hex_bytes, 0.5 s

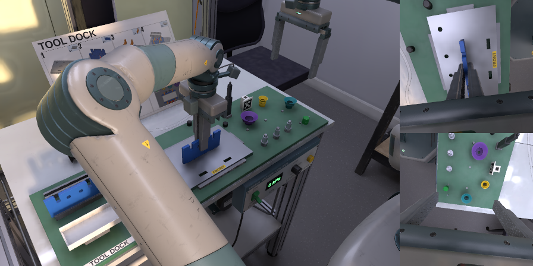R 278 435 825, 0 100 0, -61 0 79, 128. L 13 563 616, 0 100 0, 61 0 -79, 8. Base. Camera 1485, 1 65 76, 100 -2 0

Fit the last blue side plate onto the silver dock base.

8008008008008008000007FF7FE7267F6801801D44800800800
